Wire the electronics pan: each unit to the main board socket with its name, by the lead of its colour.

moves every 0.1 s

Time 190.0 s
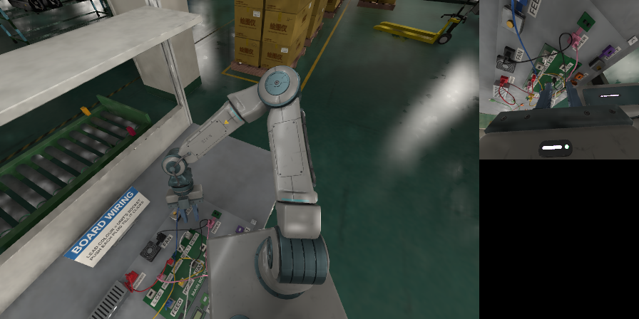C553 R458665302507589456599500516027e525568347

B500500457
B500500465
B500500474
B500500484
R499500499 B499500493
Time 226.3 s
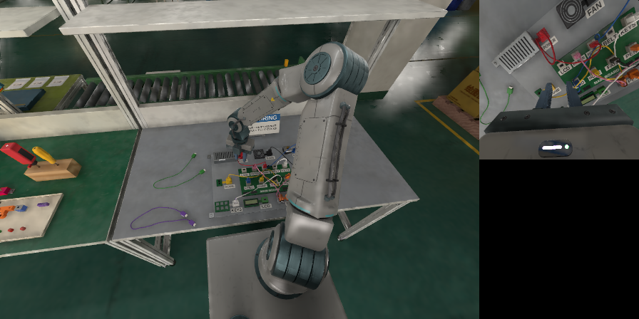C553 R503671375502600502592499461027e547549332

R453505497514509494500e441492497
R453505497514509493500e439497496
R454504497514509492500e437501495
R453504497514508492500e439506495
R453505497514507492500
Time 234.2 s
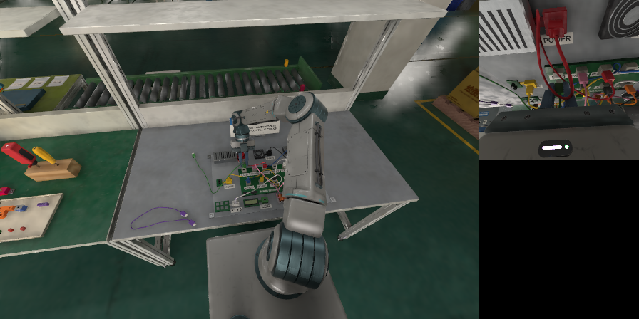C553 R507690379507585447599499512016e552590355

R499508500
R500506500
R500505500
R500504500
R500505500
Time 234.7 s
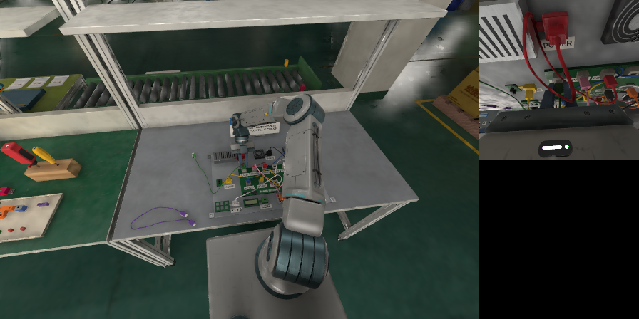C553 R507693379507585447599499512016e551592356

R500507500
R500510500501499500500
R500515499502499500500
R500516499
R500513500502500501500
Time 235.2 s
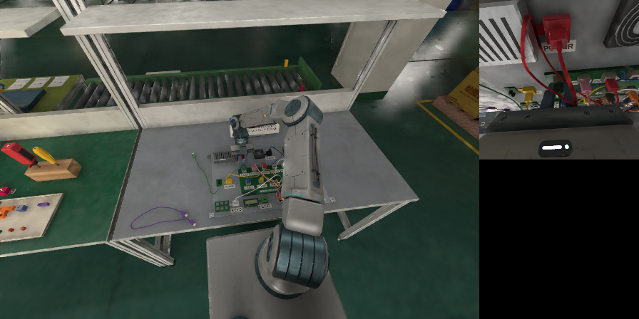C553 R507695380508585447599499513016e550594357

R500514500
R500513500
R500508500501500500500
R500502500500500499500
R500501500
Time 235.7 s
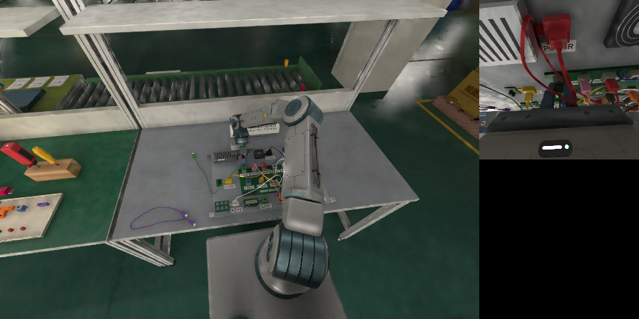C553 R507695379508584447599499513016e550594357

hold
hold
R500501500500500500511
hold
hold
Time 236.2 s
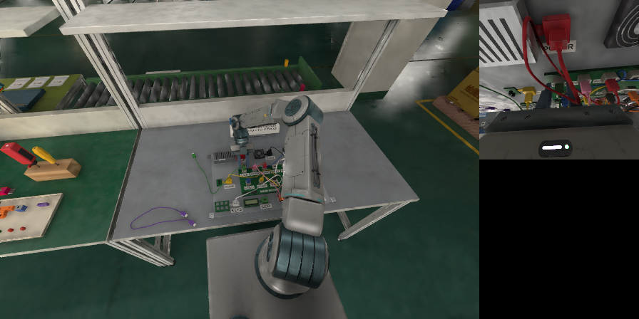C553 R507695379508585447599499512027e550594357

hold
R500498501
R499494504
R499487507501500500500
R499480509502500501500
R499474509505499501500
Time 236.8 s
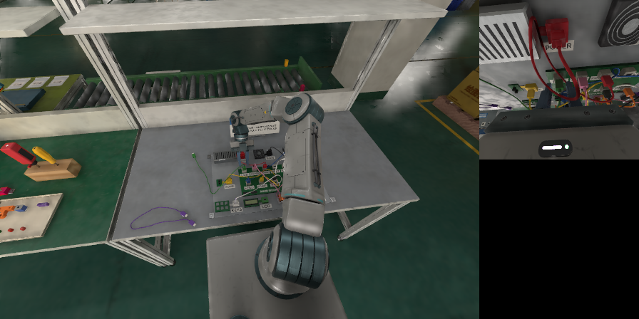C553 R507690382507585449599499513027e550591356

R498468508510498501500
R492467507513497502500
R482472507516497503500
R473482507518497503500
R466490506518496504500
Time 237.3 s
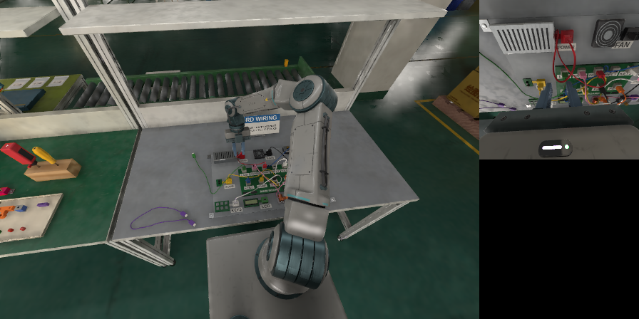C553 R501676386506595469599499517027e549573349

R463496506517496504500
R463499506517496504500
R463501506518496504500
R463502506518496505500e478488494
R463503507518497505500e476489494
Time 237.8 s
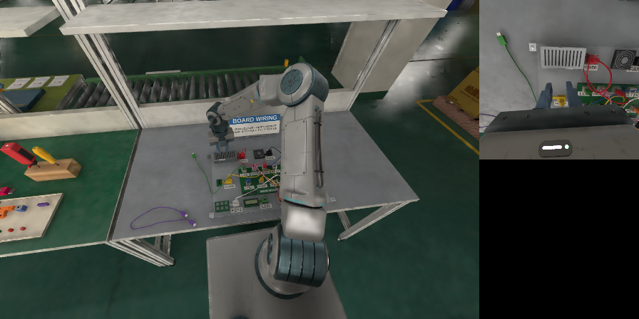C553 R479674390500600506597499525027e539564345

R463503507518497505500
R463503506518496505500
R463504505518496506500
R463505506518496506500
R464508506517496506500e458500491
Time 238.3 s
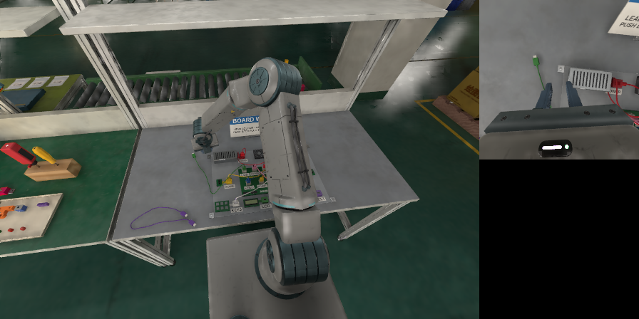C553 R459677393488592539595499531027e518559340

R467512506517497506500e468510499
R472518505516497506500
R477522505516496507500
R483524503517496508500
R491523502517497508500
